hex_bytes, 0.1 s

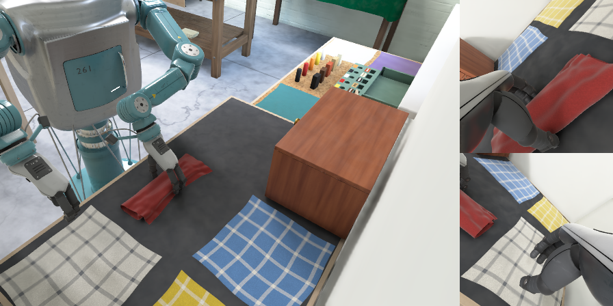R -332 585 448, 0 100 0, 82 0 -58, 36, tips 15 22 125, 21 72 125, 4 72 125. L -139 672 616, 0 100 1, -82 0 58, 68, tips 15 -5 125, 21 -90 126, 5 -85 126. Base. Camera 687, 4 67 74, 100 -6 0

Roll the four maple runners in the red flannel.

800800800800800800A00800800800800800800800800800800800800800800800599800800800800800800800813800800800800
